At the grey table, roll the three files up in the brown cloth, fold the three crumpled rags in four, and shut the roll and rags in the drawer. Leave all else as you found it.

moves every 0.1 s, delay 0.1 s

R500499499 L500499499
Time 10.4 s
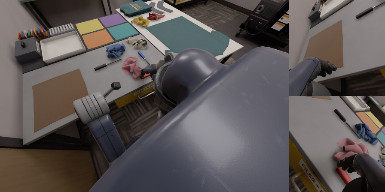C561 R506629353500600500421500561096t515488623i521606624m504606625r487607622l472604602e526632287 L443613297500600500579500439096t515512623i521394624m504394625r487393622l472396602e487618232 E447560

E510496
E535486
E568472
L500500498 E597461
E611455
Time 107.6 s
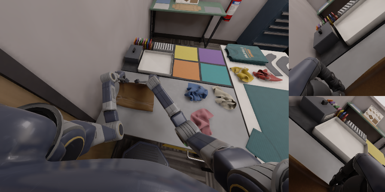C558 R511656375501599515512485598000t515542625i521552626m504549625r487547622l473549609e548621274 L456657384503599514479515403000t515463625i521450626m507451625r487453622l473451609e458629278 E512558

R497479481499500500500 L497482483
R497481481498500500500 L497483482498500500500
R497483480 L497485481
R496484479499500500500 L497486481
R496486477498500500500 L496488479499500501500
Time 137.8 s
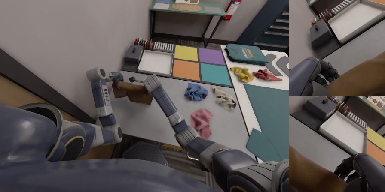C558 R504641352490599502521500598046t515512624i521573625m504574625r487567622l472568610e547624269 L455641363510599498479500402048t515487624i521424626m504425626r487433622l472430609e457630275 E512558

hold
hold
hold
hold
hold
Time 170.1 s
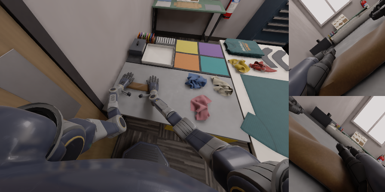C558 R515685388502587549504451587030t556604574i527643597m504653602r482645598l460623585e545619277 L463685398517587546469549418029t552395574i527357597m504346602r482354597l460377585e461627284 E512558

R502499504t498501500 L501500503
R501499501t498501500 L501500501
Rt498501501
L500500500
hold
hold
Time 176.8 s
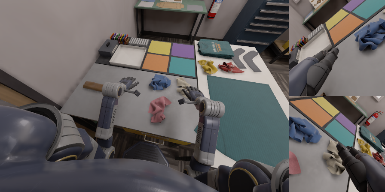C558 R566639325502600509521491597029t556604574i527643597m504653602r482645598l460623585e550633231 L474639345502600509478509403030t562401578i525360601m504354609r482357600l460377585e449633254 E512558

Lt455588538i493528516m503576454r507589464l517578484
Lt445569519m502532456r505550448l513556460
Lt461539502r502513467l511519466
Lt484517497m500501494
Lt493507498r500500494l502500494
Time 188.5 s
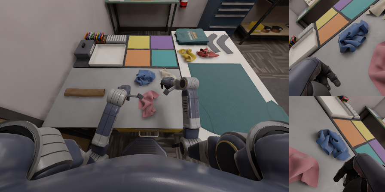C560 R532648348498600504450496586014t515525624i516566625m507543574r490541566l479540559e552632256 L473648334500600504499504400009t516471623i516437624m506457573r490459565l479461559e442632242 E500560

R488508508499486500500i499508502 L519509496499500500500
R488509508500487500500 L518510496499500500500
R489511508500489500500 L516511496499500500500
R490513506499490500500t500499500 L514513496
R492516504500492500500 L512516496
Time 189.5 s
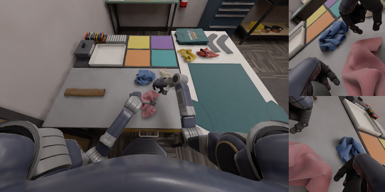C560 R523662355499600501423498563015t515526625i515568626m506543575r490540566l478539559e554630267 L488663331500600502499502400015t515474625i515432625m506457574r490459566l479461560e442632243 E500560

R499503499
L500500499
R500499499500500500500
hold
hold
hold
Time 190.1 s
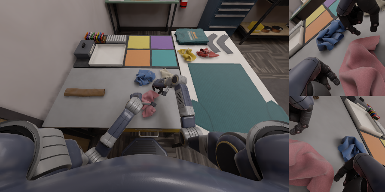C560 R522664355499600501422498562015t515526625i515568626m506543575r490540566l478539559e553630266 L488664330500600502499502400015t515474625i515432625m506457574r490459566l479461560e441632242 E500560

hold
hold
hold
L499500499
R499499499
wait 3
R500502499 L500502499499500500500
R500505500 L500504499
R500508500499500500500 L500507500
R500510500499500499500 L499510500499500500500
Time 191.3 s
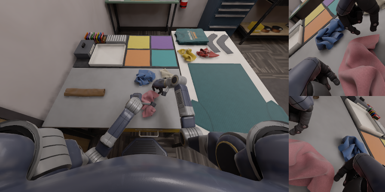C560 R522665356499600501422498562015t515526625i515568626m506543575r490540566l478539559e553630266 L488665330500600501499501400015t515474625i515432625m506457574r490459566l479461560e441632242 E500560

R501511500 L499511499
R501511500 L500510499
R500508500500500499500 L500509499499500500500
R500505499 L500506499
R500503499
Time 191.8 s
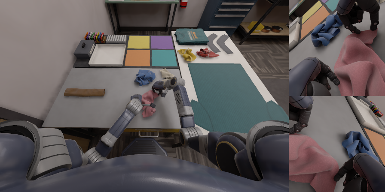C560 R522671356500600500422500562015t515526625i515568626m506543575r490540566l478539559e553630267 L488671330500600499499499400015t515474625i515432625m506457574r490459566l479461560e441632242 E500560

hold
hold
hold
L500500500
R500500499 L500501500
R500501499 L500502499
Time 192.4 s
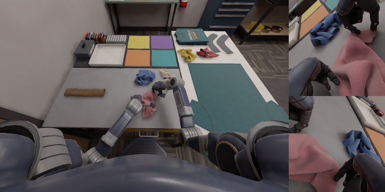C560 R522672356501600500422500562015t515526625i515568626m506543575r490540566l478539559e553630266 L488672331500600499499499400015t515474625i515432625m506457574r490459566l479461560e441632242 E500560

R500501499
R500501499 L500502499
hold
R500502499 L499503499
Li499499500
Ri499501499
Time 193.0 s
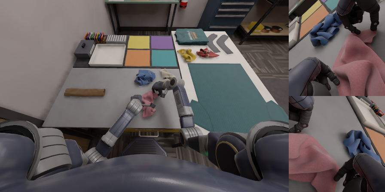C560 R522672356500600500422500562015t515526625i515568626m506543575r490540566l478539559e553630267 L488673331500600500499500400015t515475625i515432625m506457574r490459566l479461560e441632242 E500560

Lt500500499
Li500499501
Rt500499499
Ri500500501
Rt500504500i500497501 Lt500497500i500505500
R500502499t500503501 Lt500497501
Ri500495500 Lt500497501i500506500
R500503499499500500500t500504500i501494500 Lt500496500i500506500
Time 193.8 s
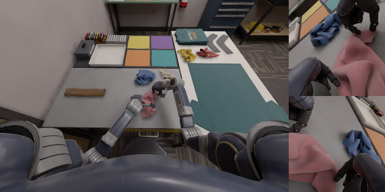C560 R522672356500600501422500562012t515528624i515567626m506543574r490540566l478539559e553630267 L488672331500600500499500400011t515472624i515436626m506457574r490459566l479461560e441632242 E500560

Rt500505500i501493500 L500503498t500495500i501506500
R500502499t500505500i501494500 Lt500495500i501506500
Rt500505500i501493500 Lt500495500i501506500
Rt500505500i501494500 Lt500495500i501506500
Rt499505500i500493500 L499503498t500495500i501506499
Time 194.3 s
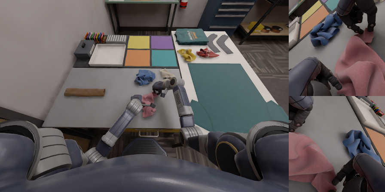C560 R522672357500600500422500562001t515534625i516557626m506543575r490540566l478539559e553629267 L489672331500600500499500400000t515466625i516444626m506457574r490459566l479461560e441632242 E500560

Rt499505500i500493499 Lt500495500i501507499
R500502498t500505500i501493498 Lt500494500i501506499
Rt500506499 Lt500494499
Rt501508497i502491497m500500499 Lt500491497i501509497
Rt502522491i504477490m501500497r500501498l501501498 Lt502477490i504524489m500500497r500500498l500500498
Rt505534482i507465480r500500497 Lt504465482i507536480r500500497l501500497
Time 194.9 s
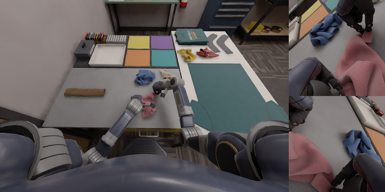C560 R522672356500600500422500562000t515538625i517552626m506543574r490540566l478539559e553629267 L489672331500600499499499400000t515462625i516448626m506457574r490459566l479461560e441632243 E500560

Rt505538479i508462476m500500497r500500497l501501497 Lt505461479i508538477m500500497
Rm500500497r500500497 Lm500500497r500500497l501499497
R500503499i508463477m500500497r500500497l500500498 Li508537477m500500497r500500497
Rm500500497r500500497l500500498 Lm500500497r500500497l500500498
Rm500500497r500500497l500500498 Lm500500497r500500497l500500498
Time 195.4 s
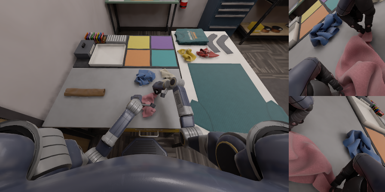C560 R522672356500600500422500562000t515539624i517551625m506543569r490540561l479540555e553630267 L489672331500600500499500400000t515462625i517449626m506457569r490459561l479460555e441632243 E500560

Rm500500497r500500497l500501498 Lm500500497l500500498
Rm500500497r500501497l500501498 Lm500500497r500499497l500499498
Rm500500497l500501498 Lm500500497l500499498
Rm500501498l500501498 Lm500499498
Rr499501499 Lr499499499l500499499
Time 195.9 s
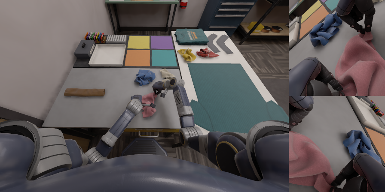C560 R522673357500600500422500562000t514539624i517552626m506543564r490541557l478541552e553630267 L489672331500600500499500400000t515462625i517449626m506456564r491459557l478459552e441632243 E500560

Rm500501499 Lm500499499
Rm500501499r500502499 Lr499498499
hold
hold
hold
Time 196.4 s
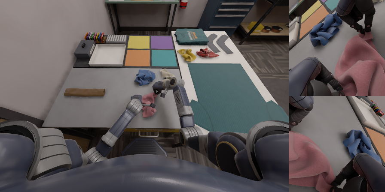C560 R522673357500600500422500562000t514540624i517552626m506545563r490543556l478542551e553630267 L489672331500600500499500400000t515462625i517449626m506455563r490457556l478458551e441632243 E500560

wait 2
Rt506536481
hold
R500500499 L499501499
R500494499e500492500 L499495499e499491500
R500485499i508461476e500483500 L499486499e499482500
R500477499e500478500 L500477499i508538476e500478500
R500473498e500479501 L500473498e501479500
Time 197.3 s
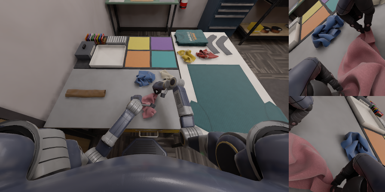C560 R522673356500600499422501562000t514540624i517552626m506545562r490543556l478542551e553631266 L488673330500600499499499400000t515462625i517449626m506455563r490457556l478458551e441633242 E500560

R500476498e500480501 L500476499e501480500
R500480500e500480501 L500480500e501480500
R500483500e500480501 L500483500e501480500
R499487500e500481500 L500488499e500481499
hold
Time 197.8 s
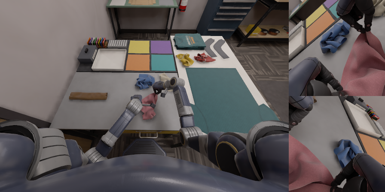C560 R522672356500600500422500562000t514540624i517552626m506545562r490543556l478542551e553631267 L488672331500600499499499400000t515462625i517449626m506455563r490457556l478458551e441633242 E500560

Rt506536480
hold
R501498499
hold
R500499499
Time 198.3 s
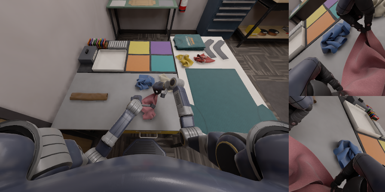C560 R522673356500600500422501562000t512540624i517550625m506545562r490543556l478542551e553630266 L488673330500600499499499400000t515462625i517449626m506455563r490457556l478458551e441632242 E500560

hold
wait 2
R500497499 L499497500501501500500
R500495498501499500500 L499495501501503500500
R500492497502497500500 L497492501501506500500
R500488497502496500500 L496488502502509501500
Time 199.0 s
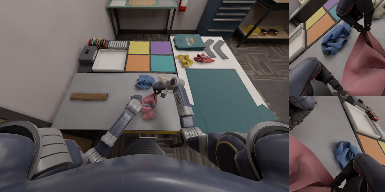C560 R522672356500600500421500561000t512540624i517550625m506545562r490543556l478542551e553630266 L488672331500600500496500400000t515462625i517449626m506455563r490457556l478458551e441632242 E500560

R500485497502496499500 L496486503503512501500
R500484497503495499500 L496484504503513501500
R500483496503494500500 L495483504503514501500
R500483496502494500500 L495483504502514501500
R500483496502495499500 L495483504502513501500
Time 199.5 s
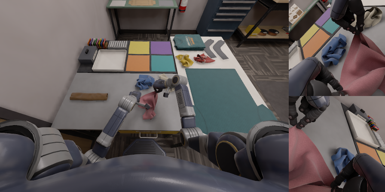C560 R523664354501600505415498553000t512540624i517550625m506545562r490543556l478542551e554630266 L486664333498600505472505404000t515462625i517449626m506455563r490457556l478458551e440632240 E500560

R500483496503495500500 L495483504503513501500
R500483496503494500500 L495483504503514501500
R500483496503495499500 L495483504503514501500
R500483496503495499500 L495483504503514501500
R500483496502494500500 L495483504503514501500
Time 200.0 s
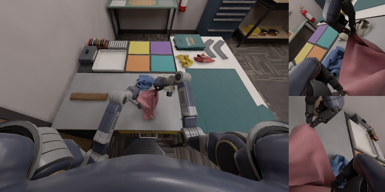C560 R523655353501599511410496544000t511540624i517550625m506545562r490543556l478542551e554629267 L483654337498599511448509415000t515462625i517449626m506455563r490457556l478458551e443632242 E500560

R500483497502494500500 L494484504503513501500
R500483497503495500500 L495483504503513501500
R500483496503495499500 L495483504502514502500
R500482496503495499500 L495482504502514502500
R500481496503494499500 L495482504503513502500e516498518
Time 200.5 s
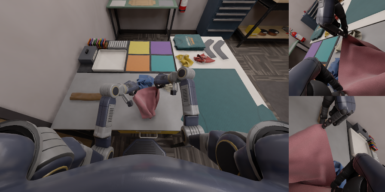C560 R523645351501599517406495534000t511540624i517550625m506545562r490543556l478542551e555629269 L480645340500599516427511432000t515462625i517449626m506455563r490457556l478458551e448632247 E500560

R500480496503494499500 L495480504504513502500
R499479496503495499500 L497479503503513503500
R499478496504494499500 L496478503503512504500t506462479
R499477496504494498500 L496478503504513504500
R499477496504495498500 L496477504504513504500
